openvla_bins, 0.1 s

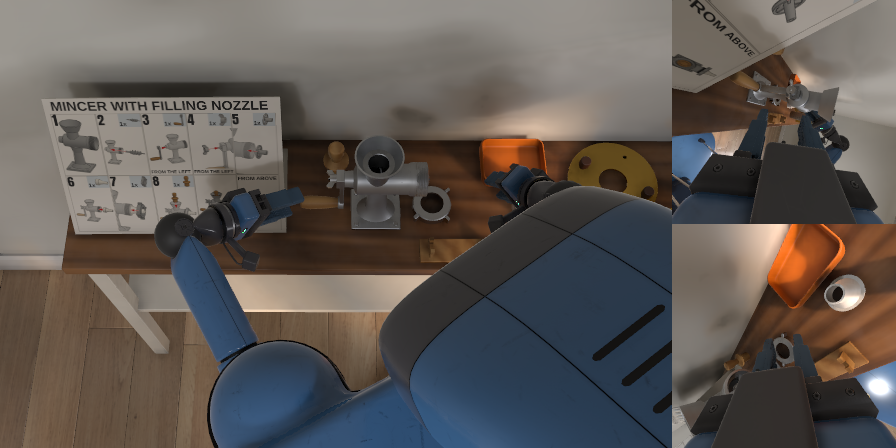R 307 -72 1449, -28 -18 94, 66 68 32, 27. L -84 -38 1384, 78 -25 57, 44 -43 -79, 45. Base. Camera 1424, 1 -40 -92

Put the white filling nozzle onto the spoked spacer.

143 129 128 133 156 104 74 128 128 128 128 128 128 121 128 128 128
